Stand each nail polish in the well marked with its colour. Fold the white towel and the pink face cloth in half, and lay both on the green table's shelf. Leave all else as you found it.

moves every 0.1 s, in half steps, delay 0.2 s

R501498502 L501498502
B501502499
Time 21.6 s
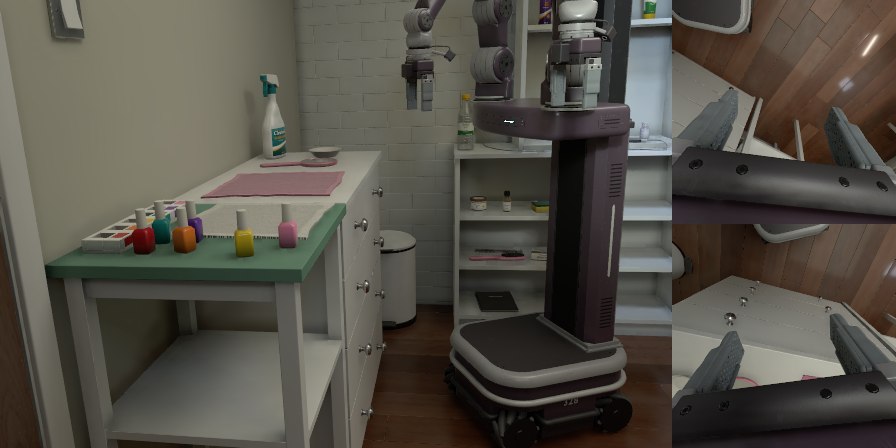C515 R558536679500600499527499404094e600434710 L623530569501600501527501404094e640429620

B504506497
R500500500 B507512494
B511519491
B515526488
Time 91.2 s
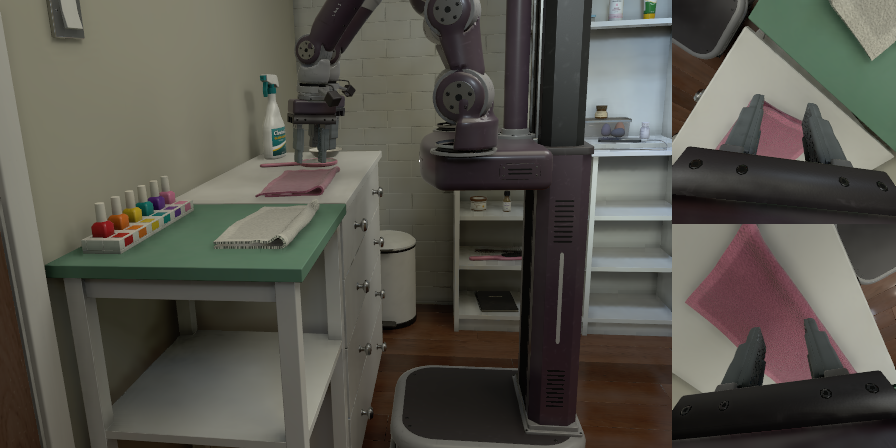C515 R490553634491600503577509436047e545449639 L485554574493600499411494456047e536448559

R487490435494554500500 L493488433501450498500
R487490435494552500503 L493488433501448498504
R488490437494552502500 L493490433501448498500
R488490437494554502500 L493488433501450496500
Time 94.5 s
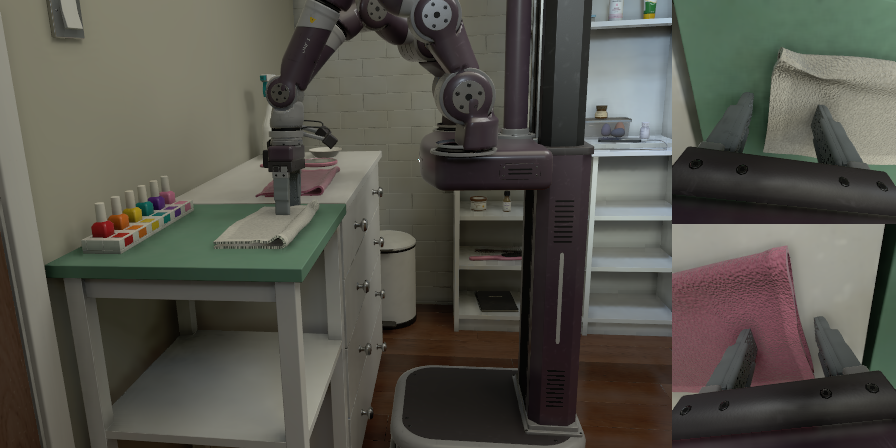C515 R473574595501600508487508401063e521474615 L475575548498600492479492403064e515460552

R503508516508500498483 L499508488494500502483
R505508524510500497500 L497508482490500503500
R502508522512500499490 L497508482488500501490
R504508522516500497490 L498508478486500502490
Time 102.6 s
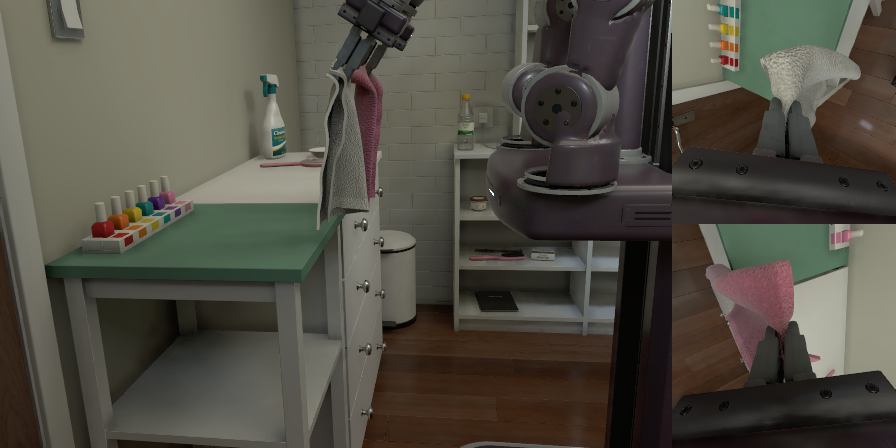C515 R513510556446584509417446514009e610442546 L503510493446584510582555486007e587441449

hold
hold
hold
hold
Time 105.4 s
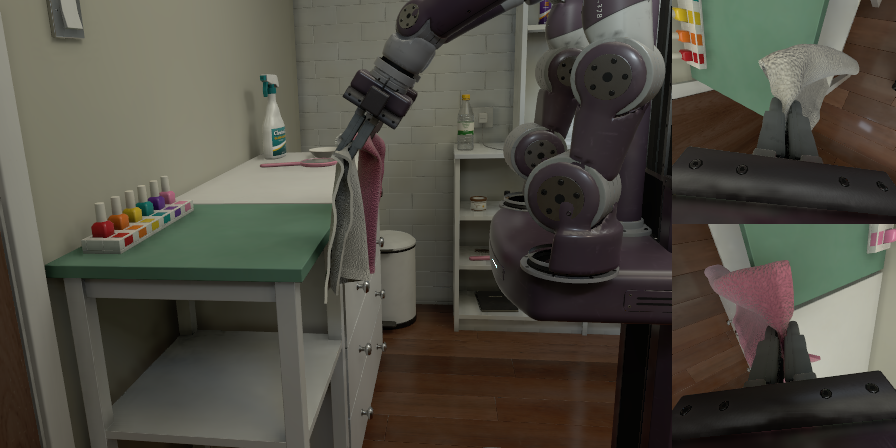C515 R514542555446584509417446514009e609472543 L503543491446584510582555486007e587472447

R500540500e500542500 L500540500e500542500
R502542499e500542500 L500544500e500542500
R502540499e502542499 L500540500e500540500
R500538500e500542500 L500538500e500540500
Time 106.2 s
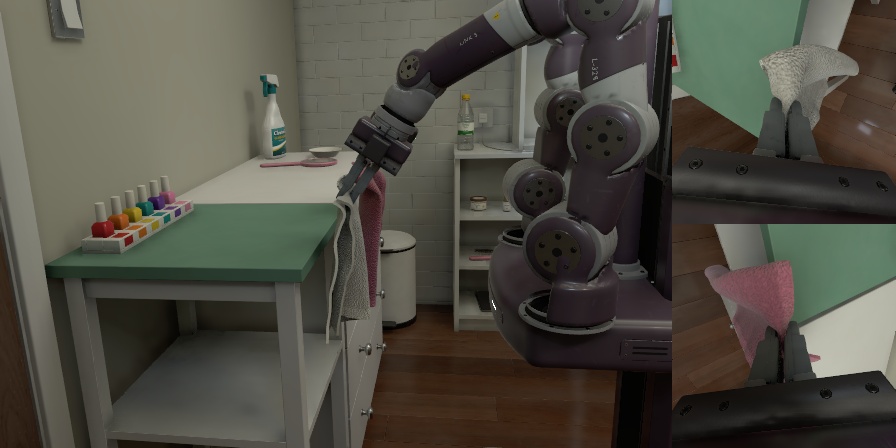C515 R514561555446584509417446514009e609491543 L503561491446584510582555486007e587490447

R500536500e502542499 L499538498e500540500
R500542500e500542500 L499542498e500542500
R500542500e500542500 L500540500e500544500
R500542500e500542500 L500540500e500544500
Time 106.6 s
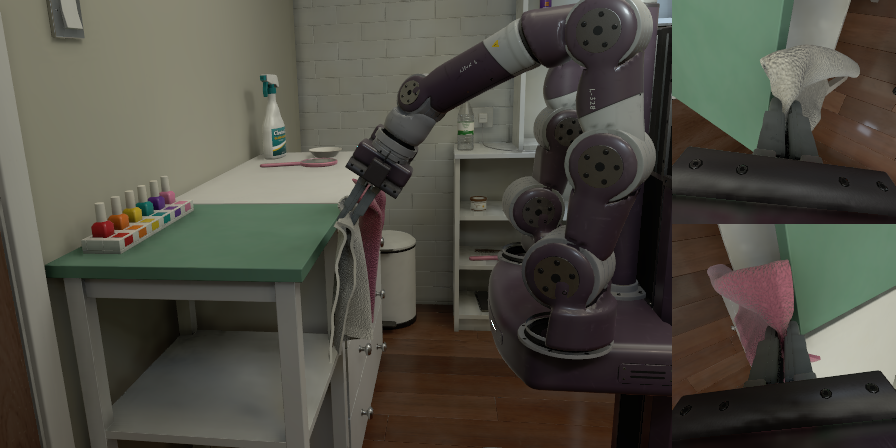C515 R514570555446584509417446514009e609500543 L503570491446584510582555486007e587499447

R502540499e502544499 L502540499e502542499
R500540500e502544499 L502542499e500542500
R500540500e500542500 L500542500e500542500
R500542500e500542500 L500542500e500544500
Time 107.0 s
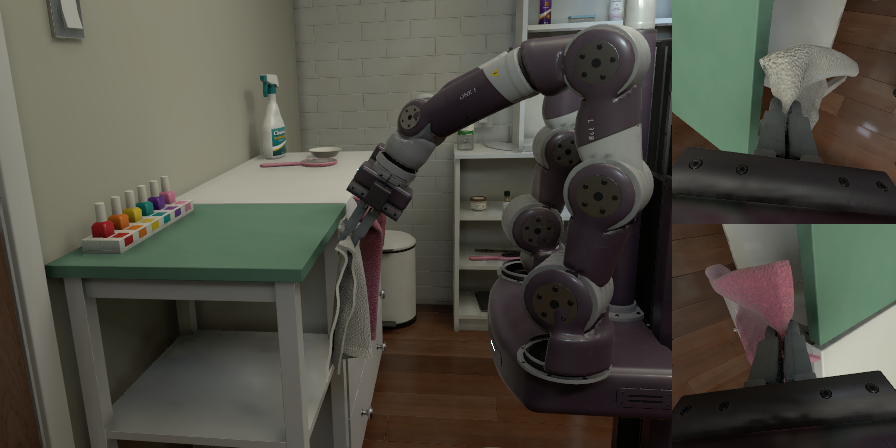C515 R514579555446584509417446514009e609509543 L503579491446584510582555486007e587509447

R500542500e500542500 L500540500e500544500
R500540500e502544499 L500540500e500544500
R500540500e502544499 L500540500e500542500
R502540499e502544499 L500542500e500542500
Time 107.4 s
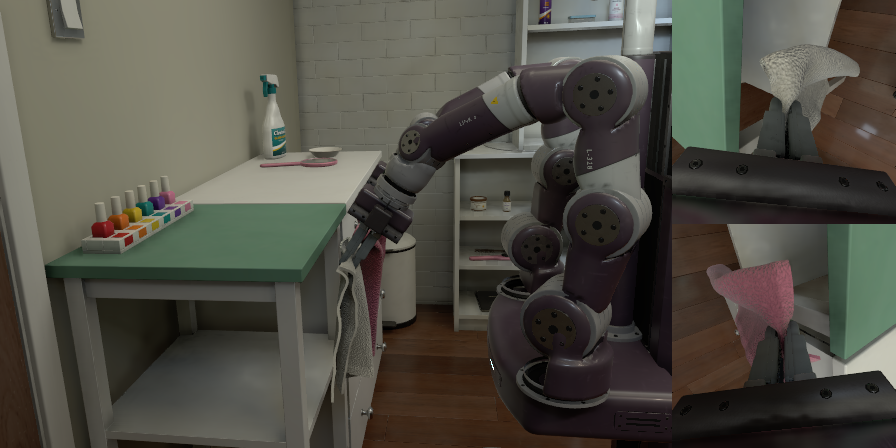C515 R514588555446584509417446514009e609518543 L503588491446584510582555486007e587518447

R500542500e500542500 L500544500e500544500
R500544500e500542500 L500542500e500544500
R500542500e500544500 L500540500e502544499
R500540500e502544499 L500540500e500542500
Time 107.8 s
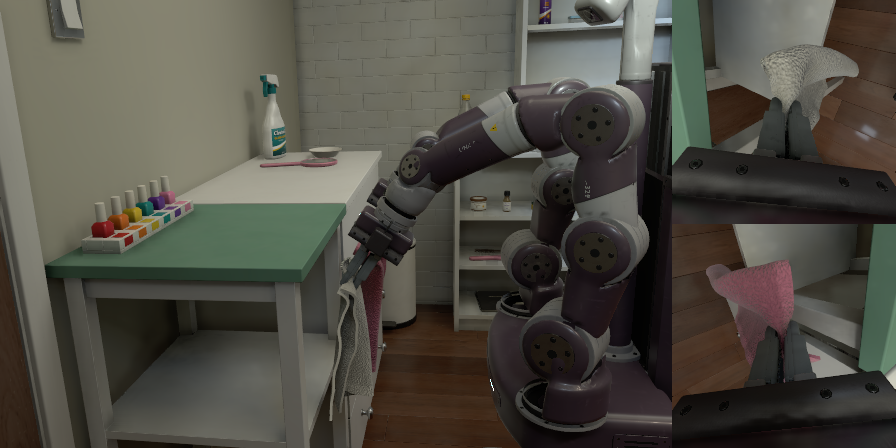C515 R514597555447584509417446514009e609527543 L503598491446584510582555486007e587527447

R500538500e502544499 L502540499e502542499
R500534500e502542499 L500536500e502542499
R502528499e504540499 L500528500e503542497
R500522500e502532499 L500522500e502532499
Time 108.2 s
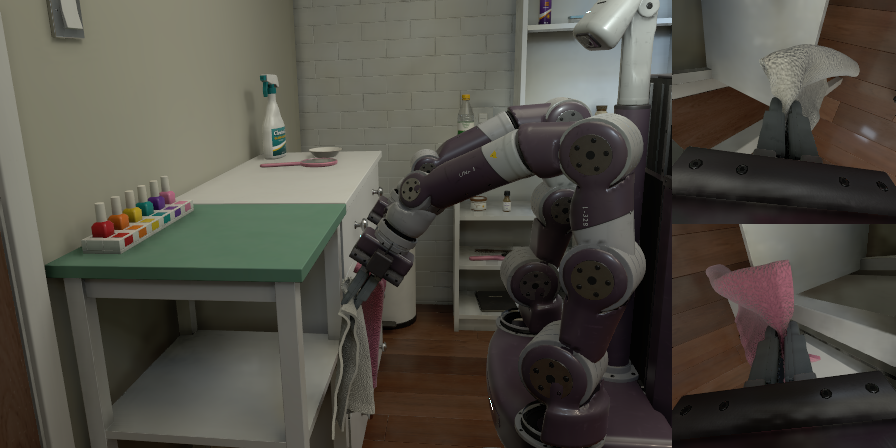C515 R514606555446584509417446514009e610537543 L503606491446584510582555486007e587536447

R500516500e500520500 L501516498e500518500
R500510500e500510500 L499510498e500508500
L500504500
hold
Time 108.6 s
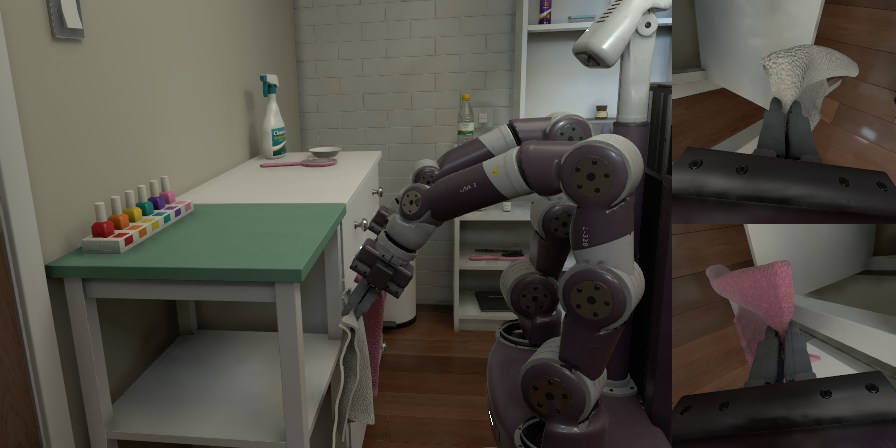C515 R514609555446584509417446514009e610542543 L503610491446584510582555486007e587541446

hold
hold
hold
hold
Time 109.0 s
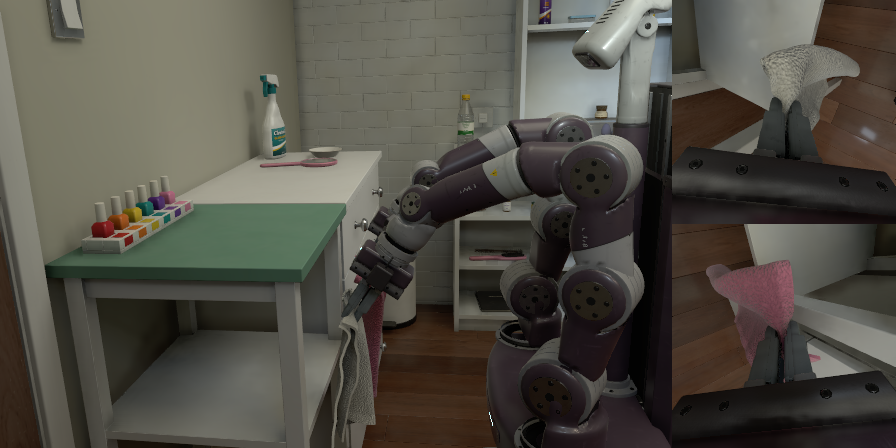C515 R514610555446584509417446514009e610542543 L503610491446584510582555486007e587541447

hold
R500506500 L500506500
R500516500e500516500 L500516500e500518500
R500530500e500534500 L500530500e502534499
R500542500e500544500 L500542500e500544500
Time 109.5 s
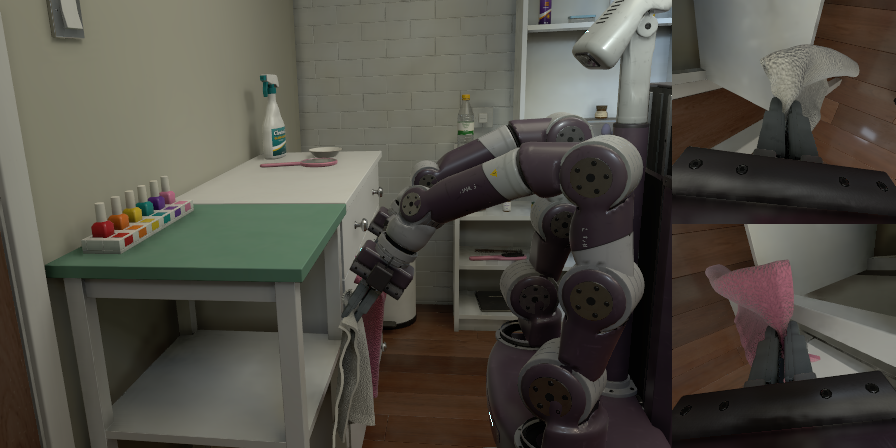C515 R514611555446584509417446514009e610543543 L503611491446584510582555486007e587543447

R500552500e498544501 L500552500e498544501
R500552500e498544501 L500552500e498544501
R500546500e500542500 L500546500e500542500
R502540499e500542500 L500540500e500542500
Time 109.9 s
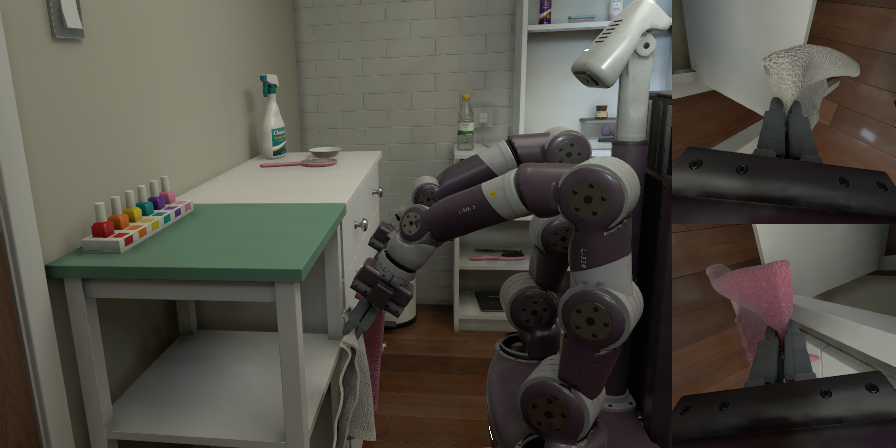C515 R514621555446584509417446514009e609552543 L503621491446584510582555486007e587552447

R500538500e502542499 L500538500e502542499
R499538498e500542500 L500540500e502542499
R500542500e500542500 L500544500e500542500
R500540500e502542499 L500540500e502542499
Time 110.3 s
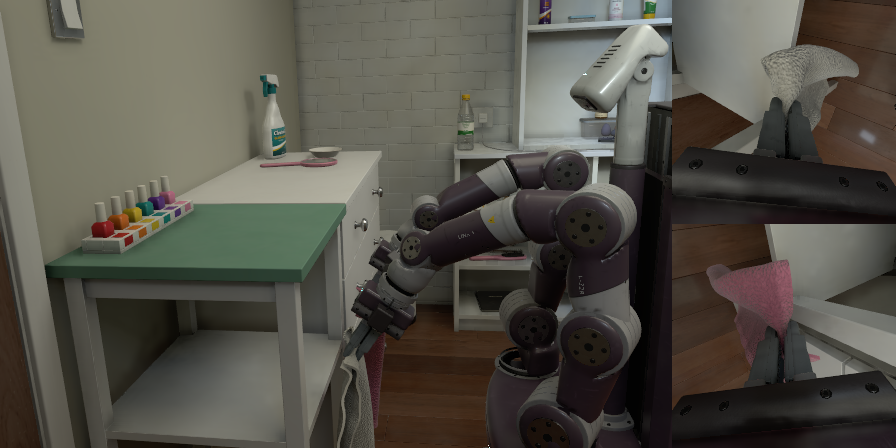C515 R514630555446584509417446514009e609561543 L503630491446584510582555486007e587561447

R500538500e502544499 L502536499e502542499
R500530500e504544501 L501528498e503542497
R500514500e504528499 L500516500e503528497
L500504500
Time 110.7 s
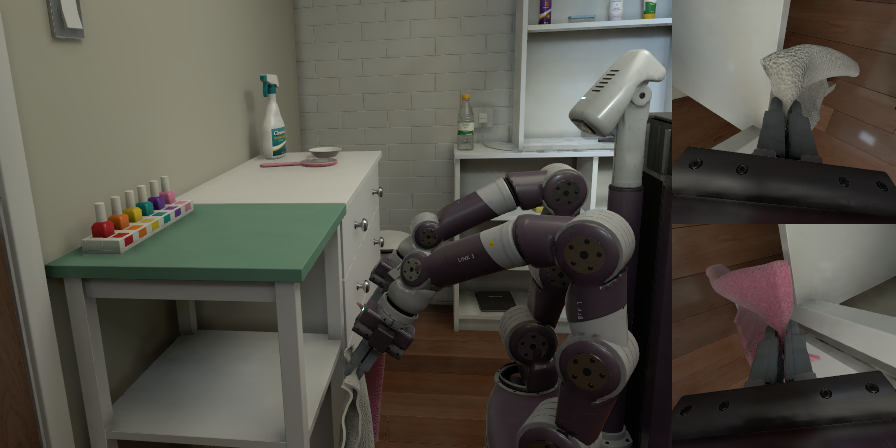C515 R514639555446584509417446514009e610571543 L503639491446584510582555486007e587570447

hold
hold
hold
hold
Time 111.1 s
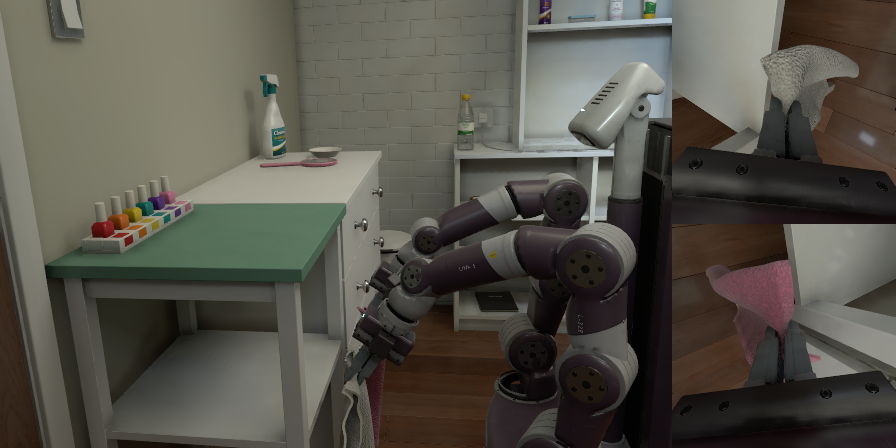C515 R514640555446584509417446514009e610572543 L503640491446584510582555486007e587572446

hold
hold
hold
hold
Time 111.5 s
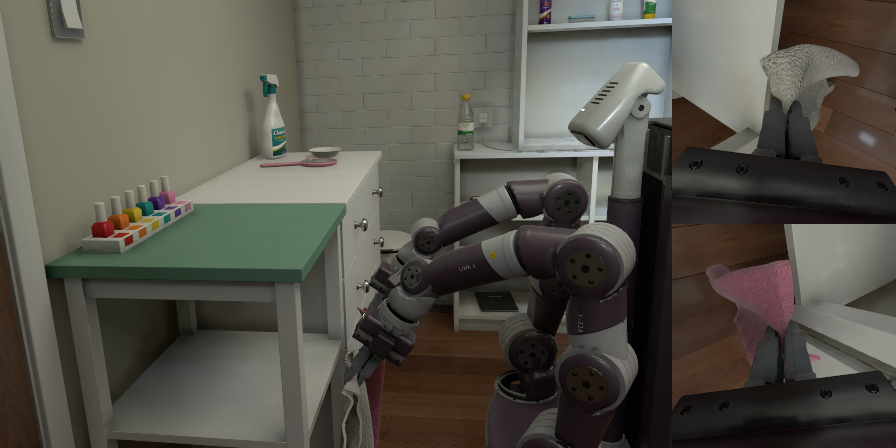C515 R514640555446584509417446514009e610572543 L503640491446584510582555486007e587572446

hold
hold
hold
L476492503503500510500
L447484505504498520500
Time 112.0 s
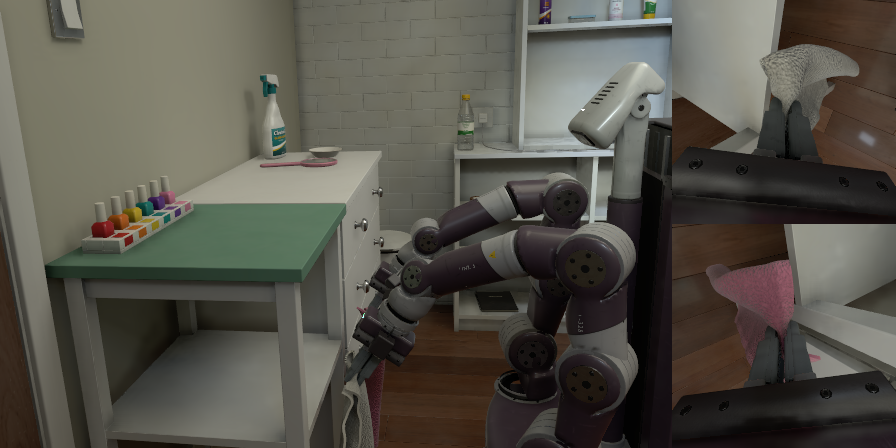C515 R514640555446584509417446514009e610572543 L503640491446584510582555486007e587572446

R500500500 L423476506504498528500
L405472509506498534500e464496527
L393478512505498532500e447498534
L390488515506500527500e436506539
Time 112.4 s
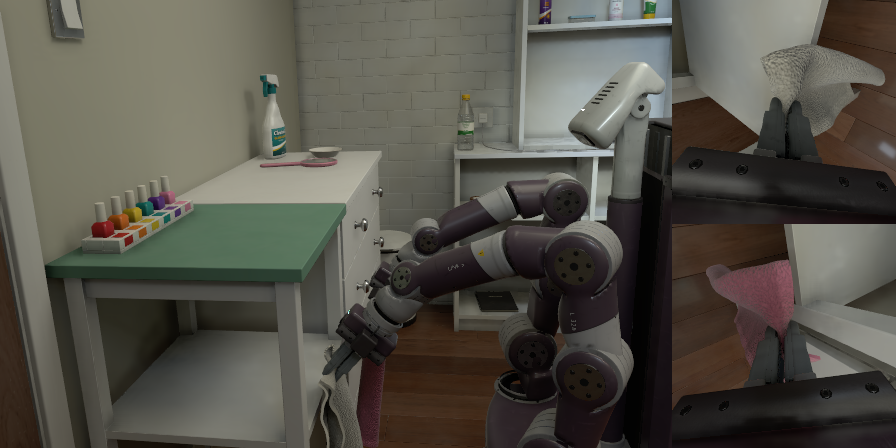C515 R514640555446584509417446514009e610571543 L488636492432572511571569488007e582571451

L388498516505500526500e426514540
L387502518505500524500
L389502520504500520500
Re500498500 L392500517503500516500e425544530
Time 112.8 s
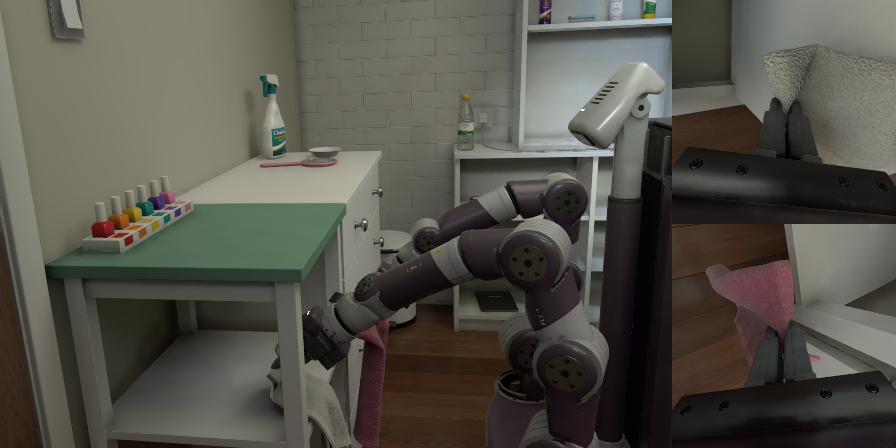C515 R514640555446584509417446514009e610572543 L464636496421560513559580491007e566573459

L397498518501500512500e425548528
Re500500500 L401498516501500510500e428548525
L404500515501500510500e428546523
Re500496500 L418504511e439548518
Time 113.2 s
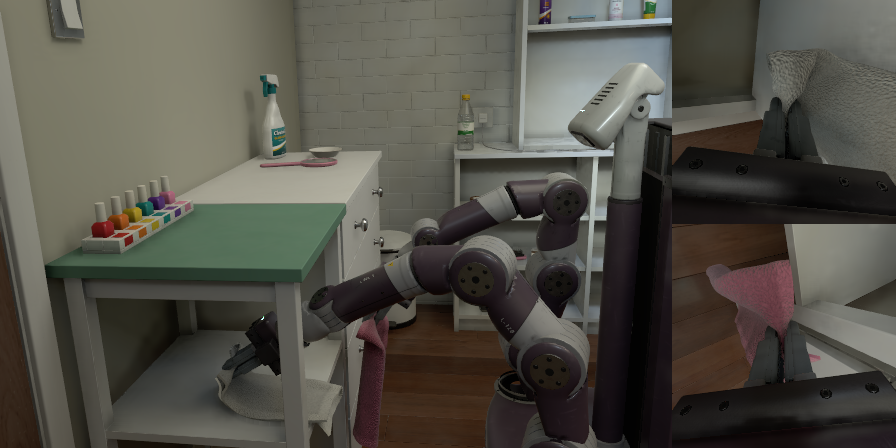C515 R514640555446584509417446514009e610572543 L442637500417553514553585492007e549582466

L450518508502500506500
L480524504501502504515
L494512500
R502498499 L494494500501500502526
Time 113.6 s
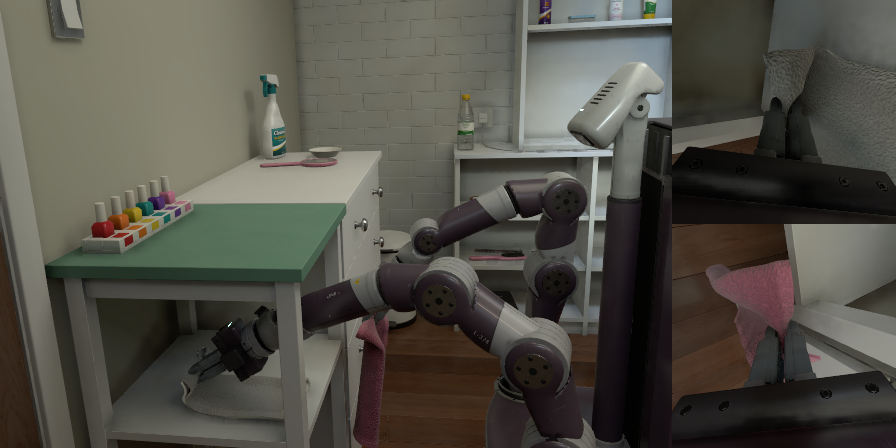C515 R513640555446584509417446514009e610571543 L430641502415551514550586492016e540590469

L494486500
L496484501501500502500
L516482497
L541478492499500504500
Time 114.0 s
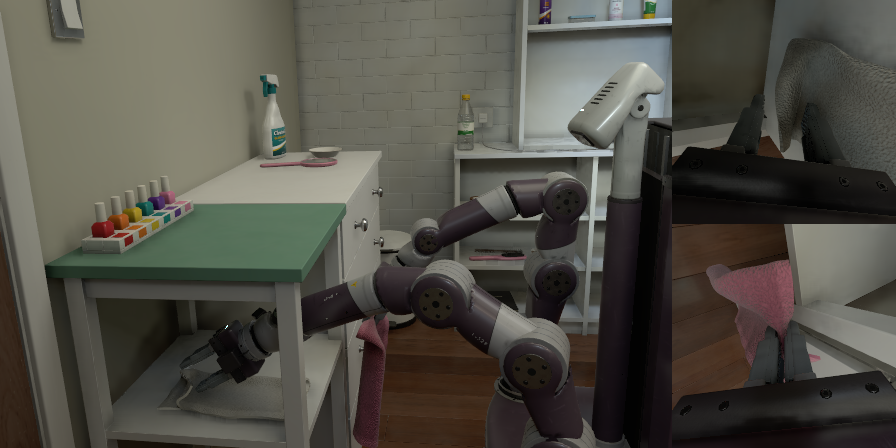C515 R514640555447584509417446514009e610571543 L429640502415550514550586492042e539590469

Re500498500 L571474488e572492475
L593476483
L607482481500500494500
L611492480499500488500
